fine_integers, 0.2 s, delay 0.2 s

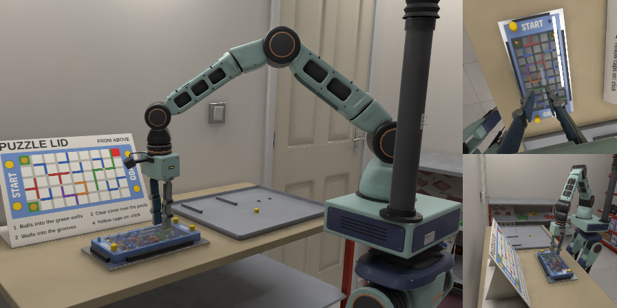R 449 404 80, 3 -7 -100, 100 6 3, 30. Base. Camera -516 1041 459, 73 -67 -17, -67 -74 3
44896,40375,8030,21102,22347,-395,2982,0,0,0

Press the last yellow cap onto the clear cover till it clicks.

46665,27641,8097,20080,22554,-1208,2982,-21,-7,1
